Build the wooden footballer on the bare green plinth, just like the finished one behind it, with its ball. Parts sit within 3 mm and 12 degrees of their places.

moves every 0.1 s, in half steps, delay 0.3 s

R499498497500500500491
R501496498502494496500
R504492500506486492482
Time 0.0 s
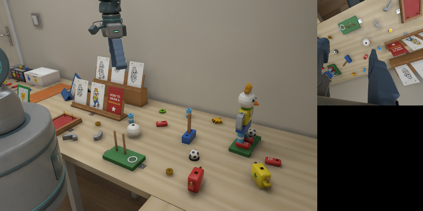C525 R461571480500600499467501595090e411446427

R510490502509478486500
R517492506509470485500
R524496509510468483500
R530500512510468483500
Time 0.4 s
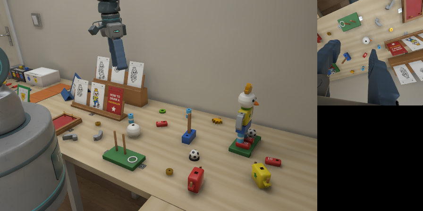C525 R462570481505600503459499591072e409445425

R533502511508466482500
R534502512506466483500
R538504513505466485500
R539504516505464485500
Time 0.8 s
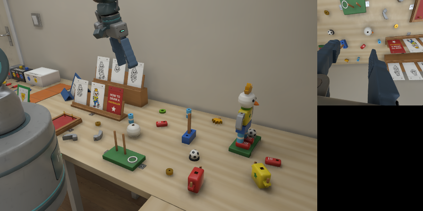C525 R468570484516598512438500578072e409445424

R539506516502464486500
R538508513501464489500
R540508514499462493500
R539508516499462497500
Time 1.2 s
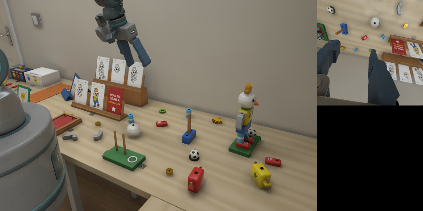C525 R476572487522596520420506559072e412446426

R535508514498462499500
R533510513497462501500
R531510510498462504500
R528510511497462505500
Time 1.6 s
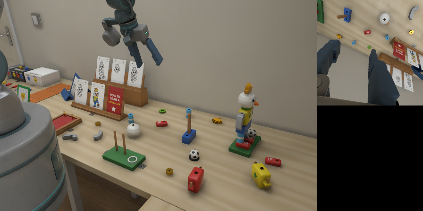C525 R485574491518595524406508534072e420449429

R523508508498464508500
R515508507498468508500
R510508502499474506500
R503506499500478504500
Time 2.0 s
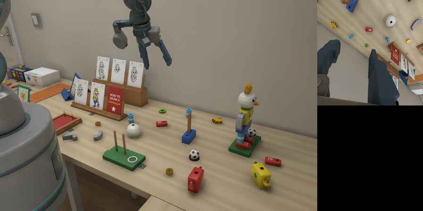C525 R491577494506596526400504507072e429454433

R498504499501486503500
hold
R499498497
R499498497500500500500
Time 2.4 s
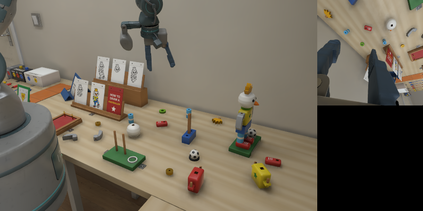C525 R493579494498597526400500491072e433457435

hold
R499500497
R499506497e504514502
R499518497e504524502
R499530497e504536502
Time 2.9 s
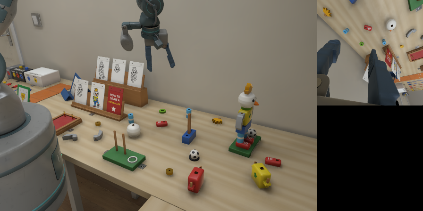C525 R493579494498597526400500491072e434457435

R499538497e504542502
R497546496e505548503
R496550498e507550503
R498548499e507550503
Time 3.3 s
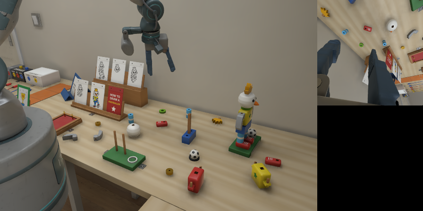C525 R493586494498597526400500491072e434463435

R499542497e505548503
R499538497e504546502
R499538497e504546502
R498540499e505546503
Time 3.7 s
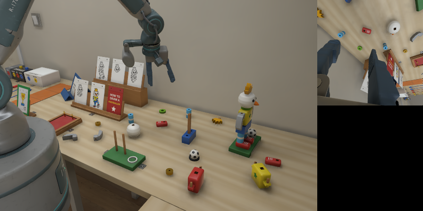C525 R493597494498597526400500491072e434473435

R499538497e504544502
R499536497e504544502
R499538497e504544502
R498538499e504544502
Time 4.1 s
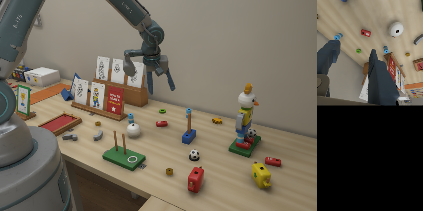C525 R493606494498597526400500491072e434482435

R498538499e504544502
R499538497e504544502
R499540497e504544502
R499538497e504544502
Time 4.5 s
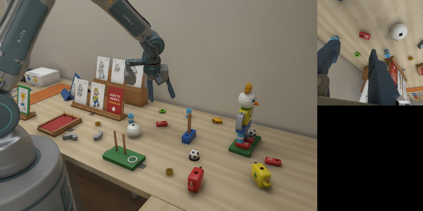C525 R493614494498597526400500491072e434491435

R498536499e502544501
R498538499e502544501
R499540497e504544502
R499538497e504544502
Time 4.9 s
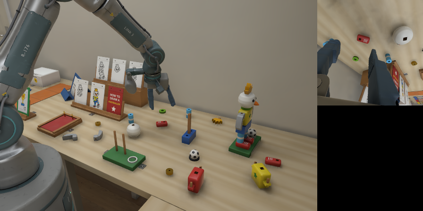C525 R493623494498597526400500491072e434500435

R499534497e502542501
R498526499e499540497
R498516499e499530497
R499506497
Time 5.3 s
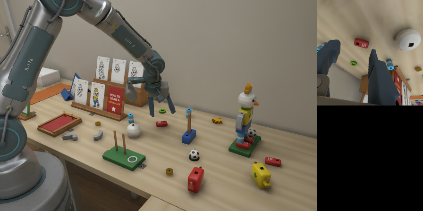C525 R493632494498597526400500491072e434509435

R499500497
hold
hold
hold
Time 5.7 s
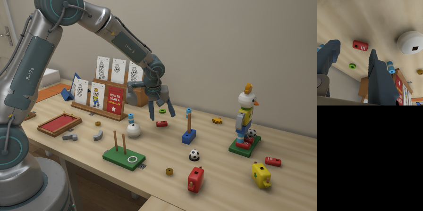C525 R493634494498597526400500491072e433512435

R503516504500500500497
R505532509500498500494
R506538511
R502532510502500501492
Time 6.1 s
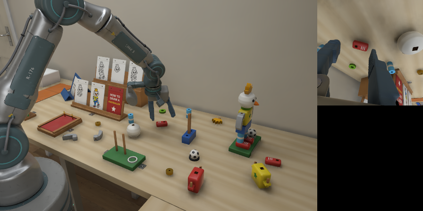C525 R493635495498597526400500491072e434513435

R499524506
R501518503500500500493
R502508501
R502500501
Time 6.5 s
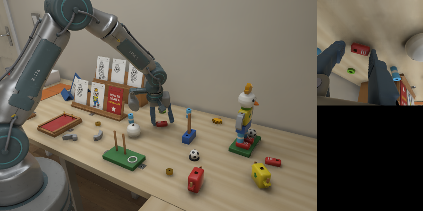C525 R494643497497596526401499490062e438517439

hold
hold
R499498497500500500485
hold
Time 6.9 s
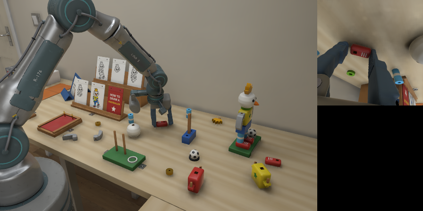C525 R494644497497597526401500490055e439518440

hold
hold
hold
hold
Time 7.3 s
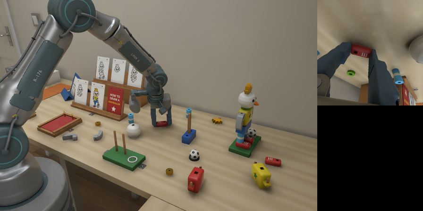C525 R494644497497597526401499490049e439518440

hold
hold
R497496496
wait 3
R498470495500494496500
R496442489498488490500
R486424469496480485500
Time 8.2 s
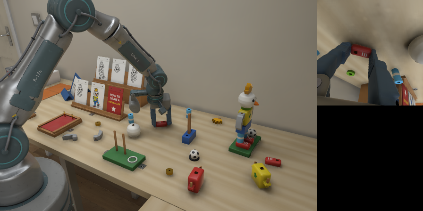C525 R494644497497597526401499490049e439517439

R475426449494474484500
R467432429494472484500
R462440416493472488500
R458446410492472489500
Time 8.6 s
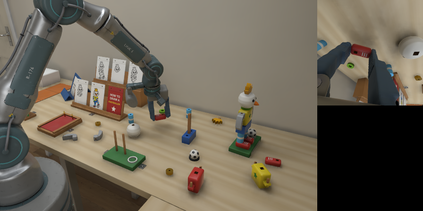C525 R491631491503597524403509476049e429509432

R455450408492472494500
R453454407493472497500
R454456406493472501500
R452458405494472504500
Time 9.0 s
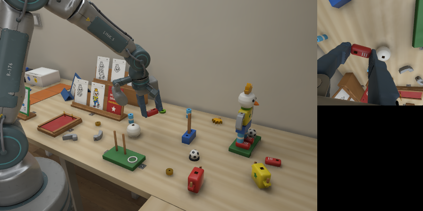C525 R483619473506598520411515456049e414500419

R450462404494472508500
R448468403495470511500
R449474406495468515500
R453486416497470516500
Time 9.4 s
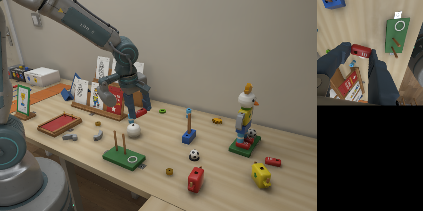C525 R472611454501598518422512438049e400496408

R460502430498472519500
R471518453499476517500
R483530475500480515500
R492536489500486509500
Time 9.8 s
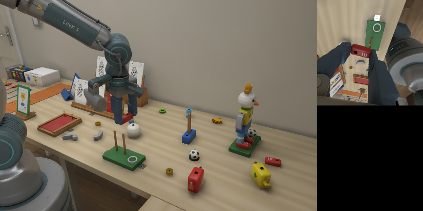C525 R463608436487598515437503423049e394495403

R497532496500494504500
R498518499
hold
R498498499
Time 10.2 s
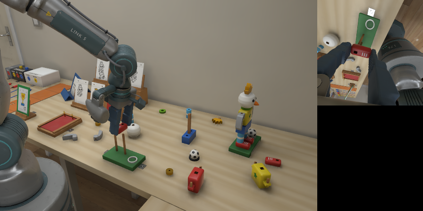C525 R461615433478597513445499416049e402496405

hold
hold
R497502501
R496506505500498500500
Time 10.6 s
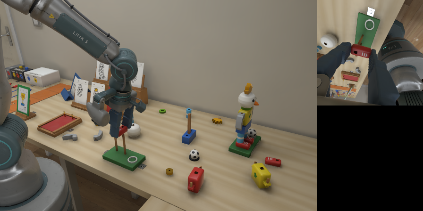C525 R460616433478597513445499416049e402496405

R496508505
R497508501
R498508499
R498508499
R498508499
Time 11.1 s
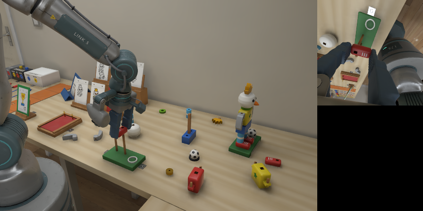C525 R460617434477597513446499416049e403496406

R498510499498500499500
hold
R498502499
hold
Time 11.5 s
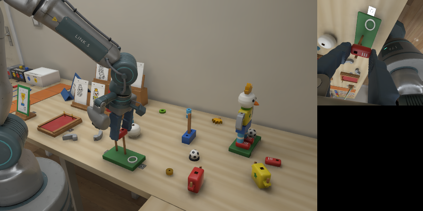C525 R460619434478597513446499416049e405496406

hold
R498518499
R498540499
R498556499
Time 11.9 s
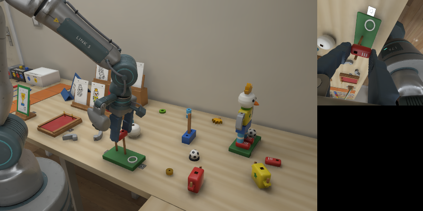C525 R460620434478597513446498416049e405497406

R498558499
R498554499500502500500
R498548499
R498536499
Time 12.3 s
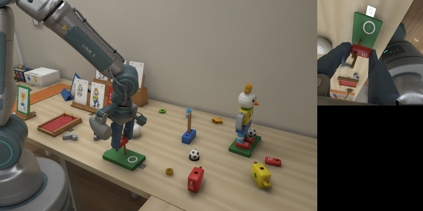C525 R460631434477597513446498416049e414499409

R498524499
hold
hold
R498502499
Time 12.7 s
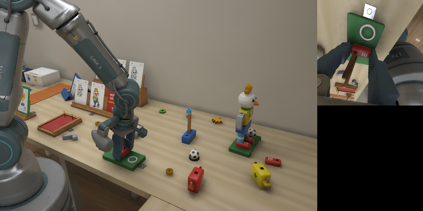C525 R460640434477596513445498416049e421501411

R499504502
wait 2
R499502502498500499510
R500502500498500499508
R498502499
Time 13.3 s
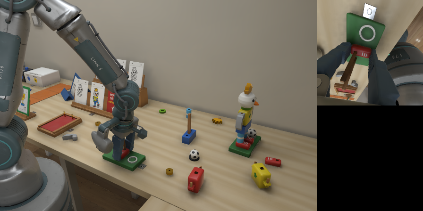C525 R460640434477596513445499416049e421501411

R498498499
hold
hold
hold
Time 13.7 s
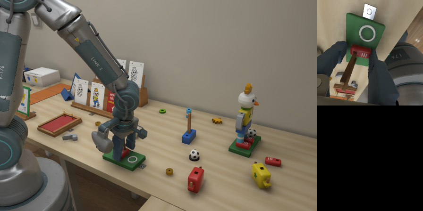C525 R460640434477597512445498416057e421501411

hold
R503472495
R511446490500502500500
R529444489498508495500
R550462492496518489500
R571474494495526487500
R588478490496532485508
